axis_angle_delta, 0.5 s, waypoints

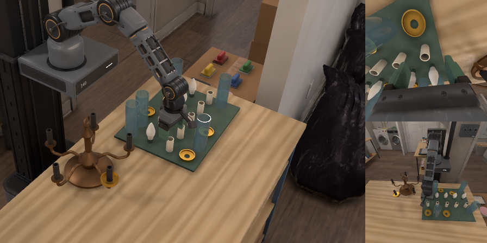R 600 -70 114, 0 -1 -100, -14 -99 1, 77. Base. Camera 1190 -1239 1259, -33 69 -64, 87 49 9

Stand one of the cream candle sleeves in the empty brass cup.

position: 0.0 0.3 -1.9; rotation: 0.54 -0.04 0.84 0.5
base: 0.0 0.0 0.0
